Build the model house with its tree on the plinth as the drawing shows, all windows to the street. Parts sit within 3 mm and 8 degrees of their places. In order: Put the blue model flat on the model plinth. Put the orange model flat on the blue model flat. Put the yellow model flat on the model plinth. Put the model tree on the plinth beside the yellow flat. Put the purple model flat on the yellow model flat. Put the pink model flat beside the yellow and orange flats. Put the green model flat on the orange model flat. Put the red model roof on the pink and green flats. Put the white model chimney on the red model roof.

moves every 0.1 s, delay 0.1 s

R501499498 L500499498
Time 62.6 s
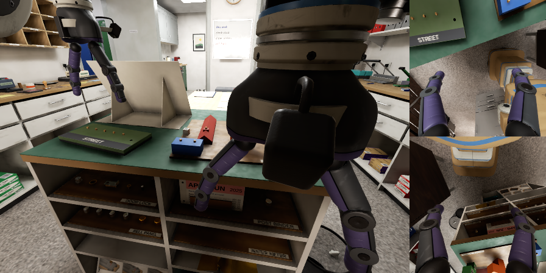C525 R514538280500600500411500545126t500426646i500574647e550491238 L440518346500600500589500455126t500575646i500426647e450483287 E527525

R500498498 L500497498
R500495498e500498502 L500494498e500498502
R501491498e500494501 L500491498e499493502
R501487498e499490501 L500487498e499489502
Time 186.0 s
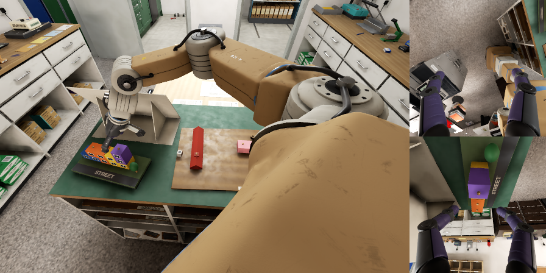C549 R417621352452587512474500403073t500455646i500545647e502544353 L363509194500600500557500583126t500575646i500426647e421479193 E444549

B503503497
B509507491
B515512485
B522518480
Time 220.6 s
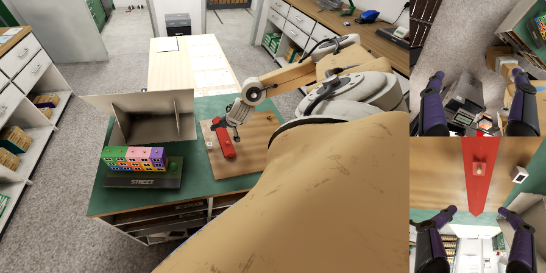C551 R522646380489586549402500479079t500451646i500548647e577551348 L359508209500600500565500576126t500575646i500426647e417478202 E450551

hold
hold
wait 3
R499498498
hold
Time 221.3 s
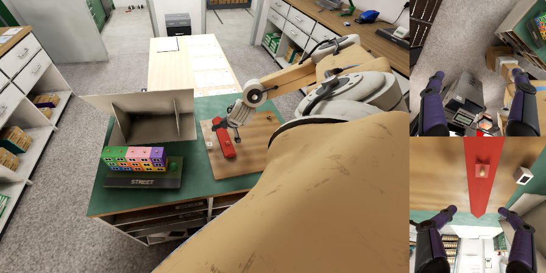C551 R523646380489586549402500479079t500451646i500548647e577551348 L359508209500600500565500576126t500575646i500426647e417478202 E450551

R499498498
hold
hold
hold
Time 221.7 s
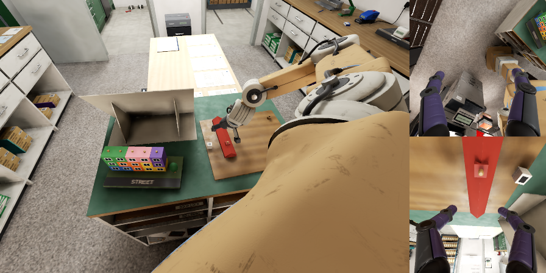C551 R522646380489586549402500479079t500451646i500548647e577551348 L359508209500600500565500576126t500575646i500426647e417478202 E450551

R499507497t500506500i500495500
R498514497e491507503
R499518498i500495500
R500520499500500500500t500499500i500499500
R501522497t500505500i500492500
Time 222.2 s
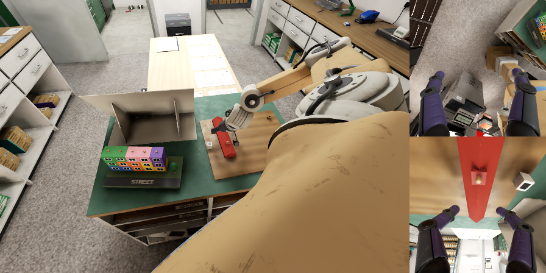C551 R522652380490587549402500479069t500457646i500543647e574555349 L359508209500600500565500576126t500575646i500426647e417478202 E450551

R500519498t500501500i500499500
R500512498t500507499i500489499
R500503498t500499500i500501500
Rt500499500
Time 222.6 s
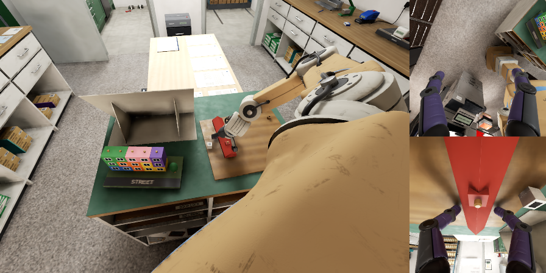C551 R521660379489587549402500479060t500461646i500538646e572559348 L360508209500600500565500576126t500575646i500426647e417478202 E450551

Ri500504500
hold
Ri500504500
Rt500505500i500496501
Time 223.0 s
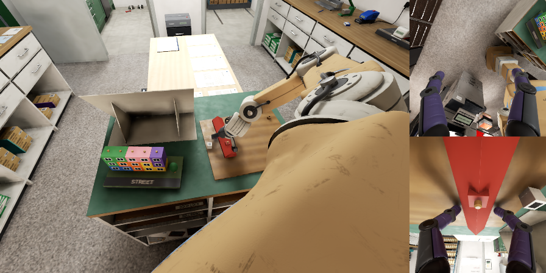C551 R522660380489587549402500479063t500459646i500539646e572558348 L359508209500600500565500576126t500575646i500426647e417478202 E450551

hold
Rt500505500
Rt500505500i500495500
Rt500499500i500495500
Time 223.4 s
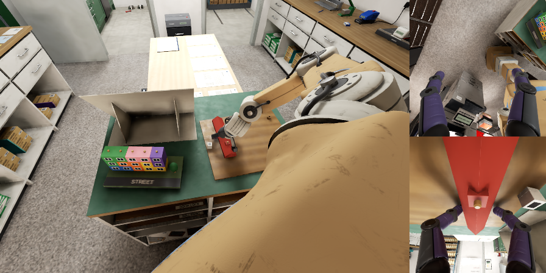C551 R521659379489587549402500479056t500464646i500538647e573558349 L359508209500600500565500576126t500575646i500426647e417478203 E450551

Rt500499500
Rt500498500i500495500
Ri500495500
Ri500495500
Rt500506499i500491498
Rt500513498i500482496
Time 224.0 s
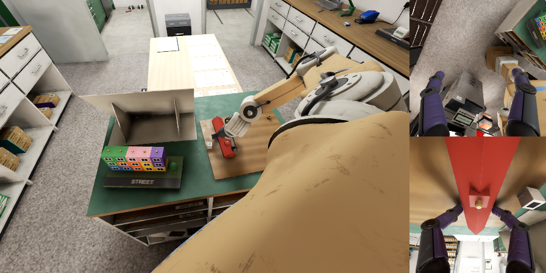C551 R521659379489587549402500479052t500464646i500533646e573558349 L360508209500600500565500576126t500575646i500426647e417478203 E450551

Rt500518496i500475493
R501497499
R501487496500499500500t500518496i500475494
R501475493500498500500
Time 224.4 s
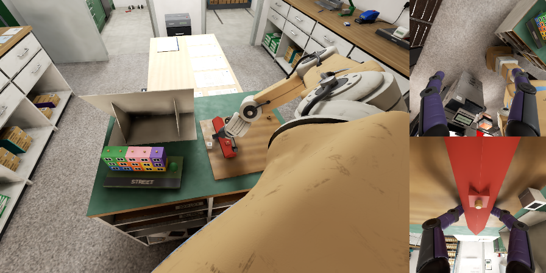C551 R522658379489587549402500478048t500467646i500531646e573557348 L360508209500600500565500576126t500575646i500426647e417478202 E450551

R500465484500494500500
R497460475500489500500
R489460472500485500500
R482464472500483500500
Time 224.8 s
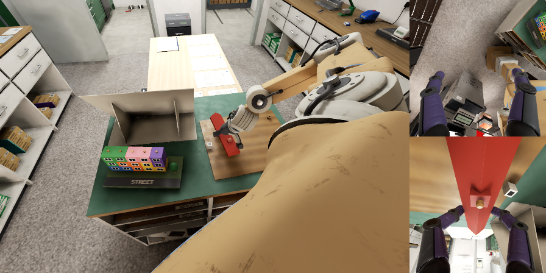C551 R519642370482587546407500464048t500467646i500532647e580549347 L360508209500600500565500576126t500575646i500426647e417478202 E450551

R475469475500483500500
R470473477500483500500
R465476478500482500500
R463480480500482500500
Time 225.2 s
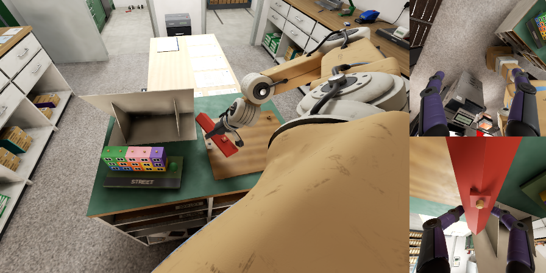C551 R507631360470587540419500441048t500467646i500532647e577548349 L359508209500600500565500576126t500575646i500426647e417478202 E450551

R461482482500483500500
R460483483500483499500
R458485485500483499500
R456487487500482500500e465503509
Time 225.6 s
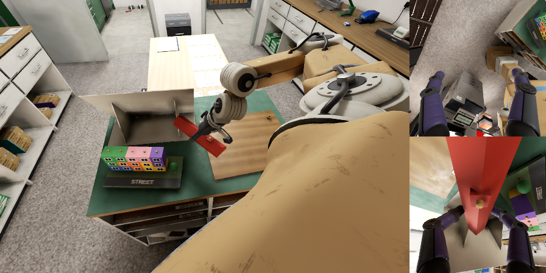C551 R489625353462587531437500422048t500467646i500532647e564552354 L360508209500600500565500576126t500575646i500426647e417478202 E450551

R454489488500482500500
R453490489500482500500
R452491491500482501500
R451493493500483501500
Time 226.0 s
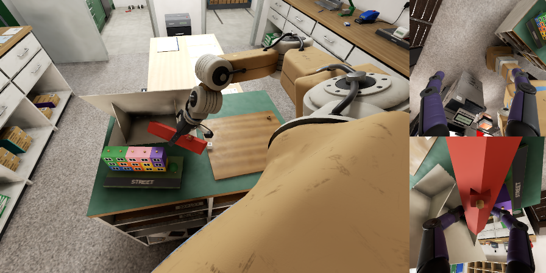C551 R469621349455587519461500408048t500467646i500532647e549554356 L360508209500600500565500576126t500575646i500426647e417478202 E450551

R451495496500483500500
R451497499500483500500
R451499503500484501500
R455501506501486501500
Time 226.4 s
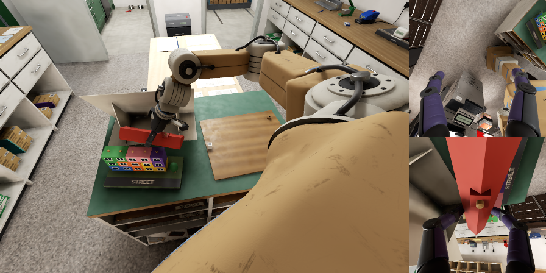C551 R447621349452587507485499401048t500467646i500532647e533555355 L360508209500600500565500576126t500575646i500426647e418478202 E450551

R462502509501489501500
R472503509501492501500
R486501506i500474492
R496499503500499501500
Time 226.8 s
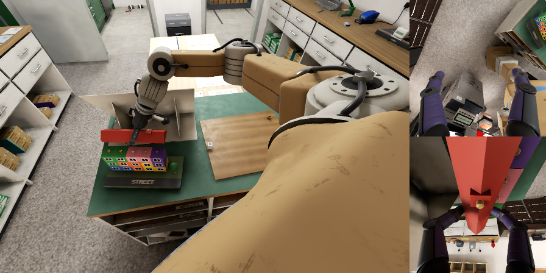C551 R434622352451587501498500400048t500467646i500532647e523555353 L360508209500600500565500576126t500575646i500426647e418478202 E450551

R501499500
hold
hold
hold
hold
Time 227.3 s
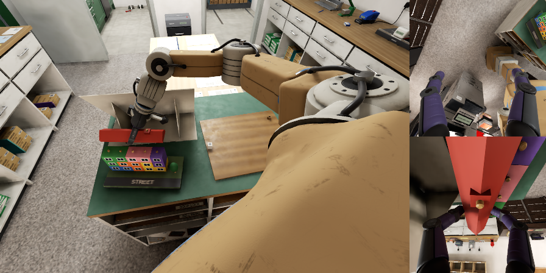C551 R434623352450587500498499400048t500467646i500532647e522556353 L360508209500600500565500576126t500575646i500426647e418478202 E450551

hold
R503498500
hold
hold
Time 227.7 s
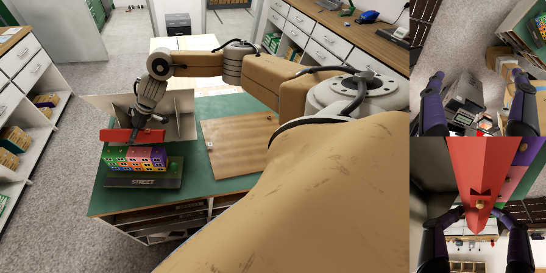C551 R434623352450587501498500400048t500467646i500532647e523556353 L360508209500600500565500576126t500575646i500426647e418478202 E450551

hold
R501500491
R501502483
R501503477
R501504476
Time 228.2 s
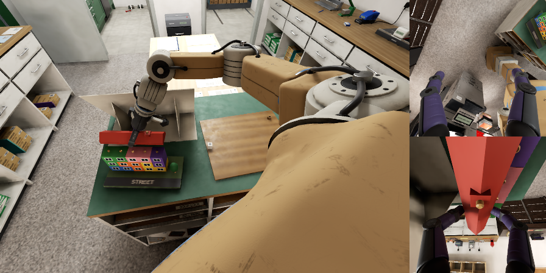C551 R434624348450587501498500400048t500467646i500532647e523557352 L360508209500600500565500576126t500575646i500426647e418478202 E450551

R501507478500499500500
R501508484
R501510491
R501511496
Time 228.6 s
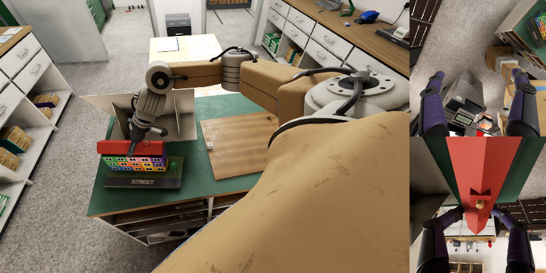C551 R434628340450587500499500400048t500467646i500532647e522560351 L360508209500600500565500576126t500575646i500426647e418478202 E450551

R501507499e499501499
hold
hold
hold
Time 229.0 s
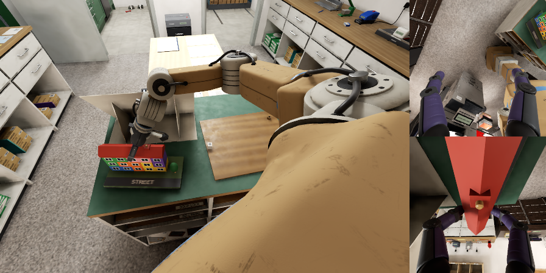C551 R434630340450587500499500400048t500467646i500532646e522561351 L360508209500600500565500576126t500575646i500426647e418478203 E450551

Rt500509498i500487497
R501500500t500500501i500499500
R501499499t500498500i500502500
R501496499t500496500i500503500
R501485500t500490499i500510500
R502473500t500487500i500513500
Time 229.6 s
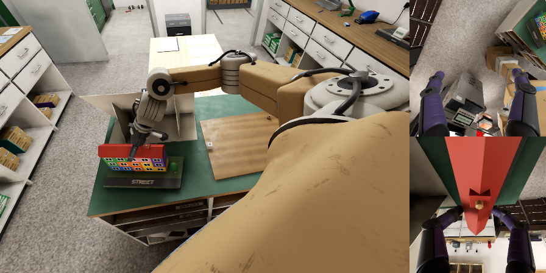C551 R434629340450587500499499400055t500463646i500535646e522559351 L360508209500600500565500576126t500575646i500426647e418478202 E450551

R508461501500501500500t500492500i500510500
R515456504500503500500i500505500
R528461509499506500500
R540473514499509500500
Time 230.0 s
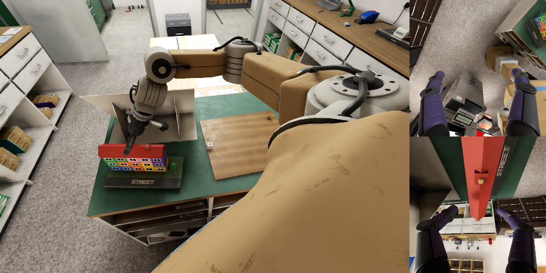C551 R438613341449586502495500400076t500454646i500546647e527552355 L360508209500600500565500576126t500575646i500426647e418478202 E450551

R548485517500512499500
R551494517500515499500e540488506
R548501516500517499500e538487504
R544505514499518499500
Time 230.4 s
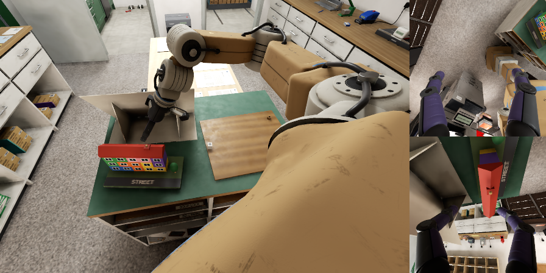C551 R458608349451586512476500403076t500454646i500546647e544546358 L360508209500600500565500576126t500575646i500426647e417478202 E450551

R539508513500518500500
R536511511500518499500
R533512510500519499500
R530513509500519500500
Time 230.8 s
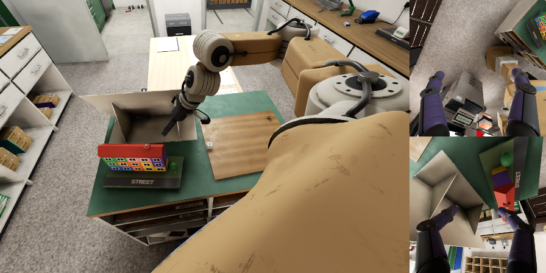C551 R475612355456587524451499413076t500454646i500546647e555547357 L360508209500600500565500576126t500575646i500426647e417478202 E450551

R528515509500518500500
R527515508500518499500
R525516507500519499500
R522517506501519500500
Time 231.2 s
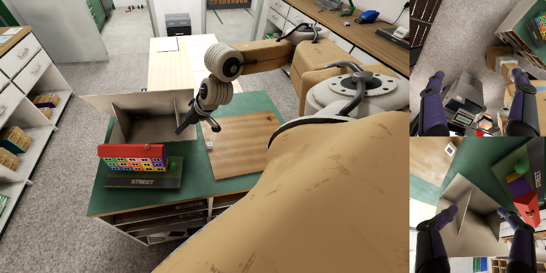C551 R487619360465587535429499430076t500454646i500546647e559549355 L360508209500600500565500576126t500575646i500426647e417478202 E450551

R522519506501518500500e497505499
R521520506500518499500e493502501
R519521506500519499500e489505502
R518523505500519500500
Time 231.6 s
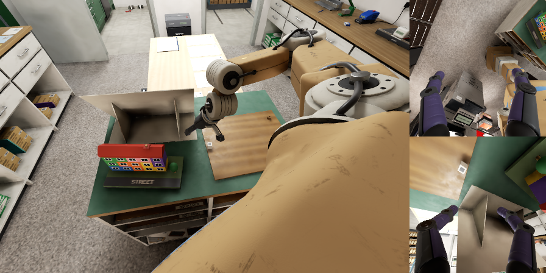C551 R496628363476587543412500452076t500454646i500546647e557551356 L360508209500600500565500576126t500575646i500426647e417478202 E450551

R517527505501518500500
R516530504501518499500
R513528503500515500500
R510526502500512500500
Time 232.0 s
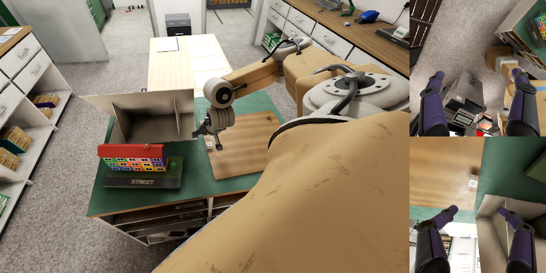C551 R503641366489587548403500477076t500454646i500546647e554557355 L360508209500600500565500576126t500575646i500426647e417478202 E450551

R506515500500507500500
R502504499
hold
hold
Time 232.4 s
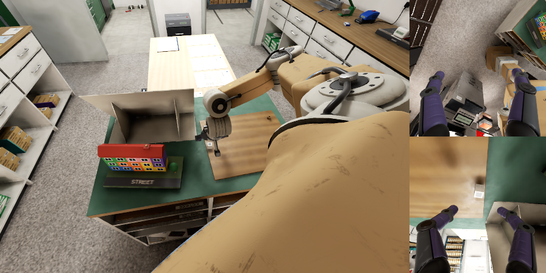C551 R505647366493587549401500486076t500454646i500546647e553560354 L360508209500600500565500576126t500575646i500426647e417478202 E450551

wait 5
R499500498501504500500t500512500i500488500
R498503497501508500500
R498506497500509500500t500512500i500488500
R499508497500508500500t500512500i500488500e481504499
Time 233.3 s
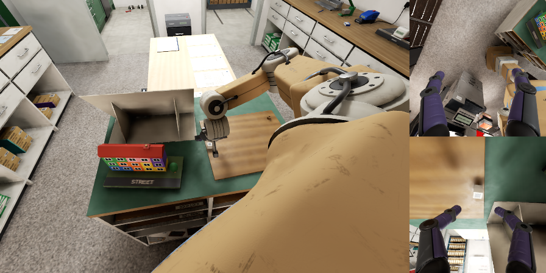C551 R505648366496587550400500493056t500464646i500536647e548562354 L360508209500600500565500576126t500575646i500426647e417478202 E450551

R500512498501505500500t500505500i500495500
R500515499t500505499i500492498
R501518499t500504500i500495500
R501517498
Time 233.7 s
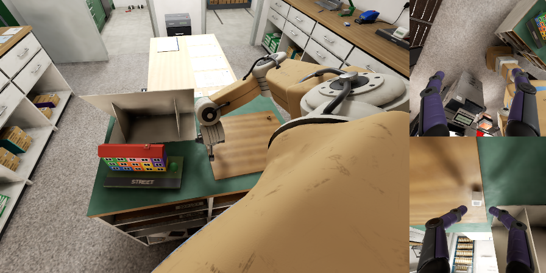C551 R505655366500586550400500500038t500473646i500527646e545565353 L360508209500600500565500576126t500575646i500426647e417478202 E450551

R501509498t500503499i500495499
R501502499t500510497i500485496
Rt500503499i500496499
Rt500497502i500504502
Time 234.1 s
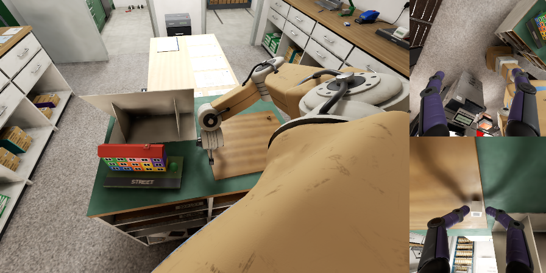C551 R505659366500586550400500499020t500481644i500517644e545566352 L360508209500600500565500576126t500575646i500426647e417478202 E450551

hold
Rt500497501
Rt500505500i500495500
Ri500495500
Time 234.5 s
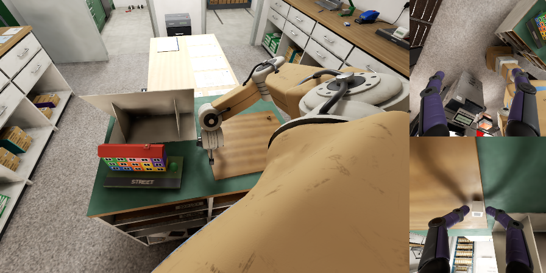C551 R505659366500586550400500499031t500476646i500523647e545566352 L360508209500600500565500576126t500575646i500426647e417478202 E450551

Rt500505500i500494500
Rt500505500i500495500
Rt500505500i500495500
Rt500501500i500499500
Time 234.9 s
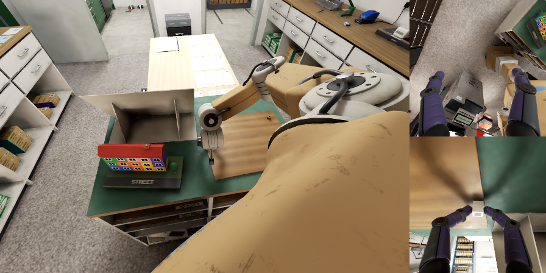C551 R505659366500586550400500499018t500483646i500517647e545566352 L360508209500600500565500576126t500575646i500426647e417478202 E450551

Rt500506497i500490496
Rt500512495i500481492
R500497499t500516493i500475488
R498486500500499500500i500476489
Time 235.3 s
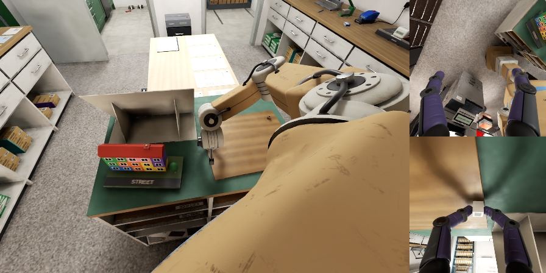C551 R505659366500586550400500499014t500484646i500516646e545566352 L360508209500600500565500576126t500575646i500426647e417478202 E450551

R495474501500497500500t500516493
R487464503500492500500
R480460504500488500500e491472509
R475460503500485499500e486466510
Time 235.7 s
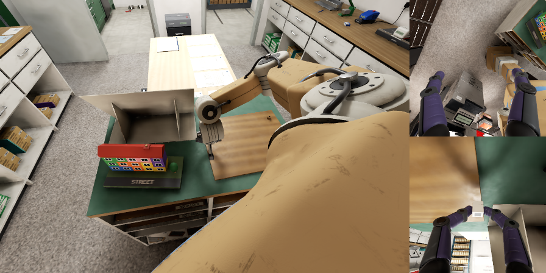C551 R500647367495587550400499491014t500484646i500515646e545558355 L360508209500600500565500576126t500575646i500426647e417478202 E450551

R472462500500483499500e486467507
R472467497500483500500e492474505
R473471495500483500500e495482503
R474474493500482500500e497485502
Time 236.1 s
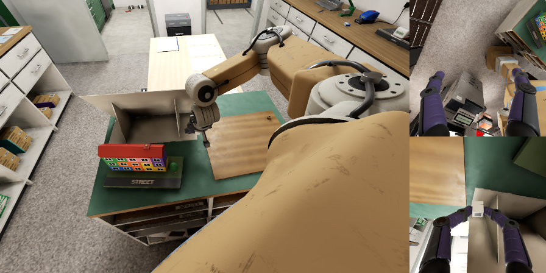C551 R488632367483586547406500466014t500484646i500515646e542547358 L360508209500600500565500576126t500575646i500426647e417478202 E450551

R474477492500482500500e497489501
R474479491500482500500
R474481490500482500500
R475483489500483500500
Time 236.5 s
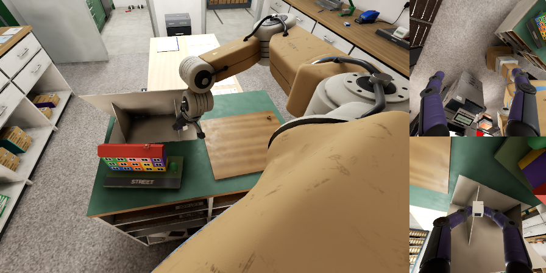C551 R476623363471587541418500442014t500484646i500515646e540542358 L360508209500600500565500576126t500575646i500426647e417478202 E450551

R476485489500483500500
R477486487500482501500
R478487486500482501500
R478488486499482500500
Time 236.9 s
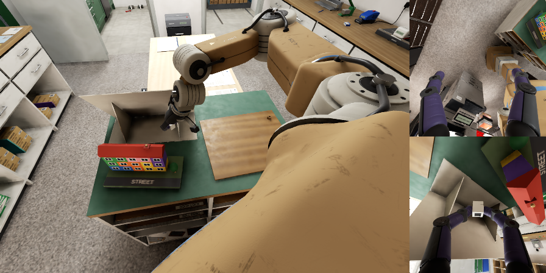C551 R466617359462587532436500423014t500484646i500515646e539541358 L360508209500600500565500576126t500575646i500426647e417478202 E450551

R478490486499482500500
R480492485500482500500
R480492484500482501500
R482494483500483501500
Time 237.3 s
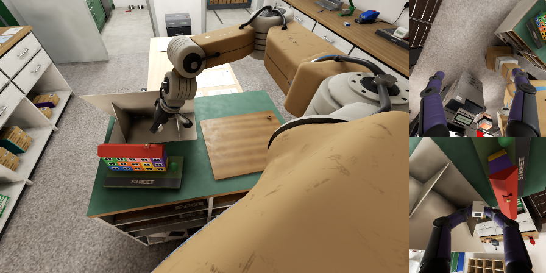C551 R456614352455587520459500409014t500484646i500515646e536540358 L360508209500600500565500576126t500575646i500426647e417478202 E450551

R485496482500483500500
R487497480500482500500
R489499479500483500500
R494502481499486500500
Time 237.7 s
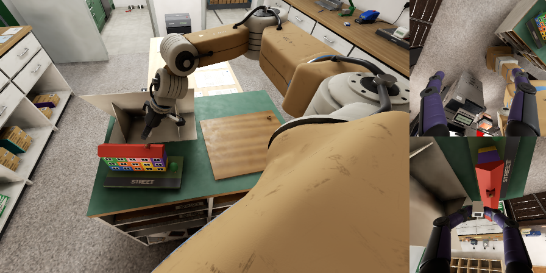C551 R449612345451587508484500401014t500484646i500515646e532540357 L360508209500600500565500576126t500575646i500426647e417478202 E450551

R498503483499489500500
R500501489500494501500
hold
R502499499500499500500
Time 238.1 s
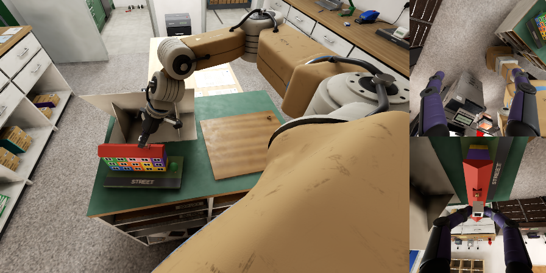C551 R447614339450587501498500400014t500484646i500515646e532541357 L360508209500600500565500576126t500575646i500426647e418478202 E450551

hold
R501499499
hold
hold
hold
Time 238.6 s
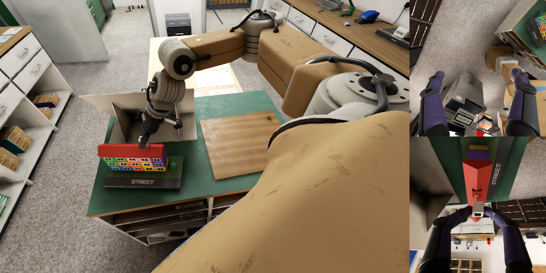C551 R448614339450587500498500400014t500484646i500515646e532541357 L360508209500600500565500576126t500575646i500426647e417478202 E450551

hold
hold
R501499499
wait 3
R503504501
R504510502501500500500
R503512502
R502512500
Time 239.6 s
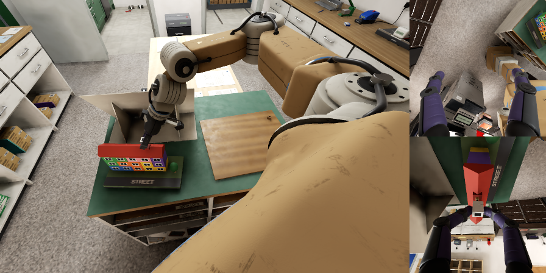C551 R448617340450587501498500400014t500484646i500515646e533544357 L360508209500600500565500576126t500575646i500426647e417478202 E450551

R501507499
R501502499
hold
hold
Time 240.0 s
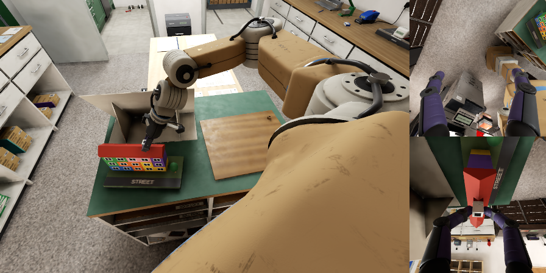C551 R449620340450587501498500400015t500484646i500516646e533545357 L360508209500600500565500576126t500575646i500426647e418478202 E450551

Rt500508497i500488495
Rt500501500i500499500
R502498499t500498500i500502500
R502496499t500496500i500504500
R501488499t500490500i500510500
R500477499t500487500i500512500
R501465498t500492500i500509500
